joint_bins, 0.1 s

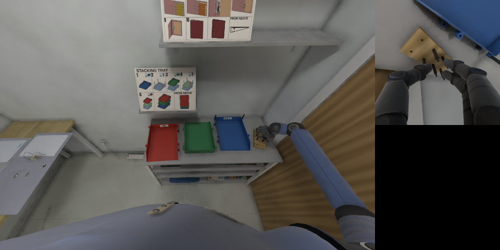R joints 18 44 -19 91 -56 -55 44, 811 -521 112, 44 -16 -88, 77 57 28, 24, tips 0 -24 176, 15 23 178, -15 22 178. Torso joints 930. Base. Camera 131 2 980, 62 10 -78, 15 -99 -1

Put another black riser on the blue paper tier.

128 127 127 126 131 128 127 40 128 128 128 128 128 128 128 128 128 128 128 128 128
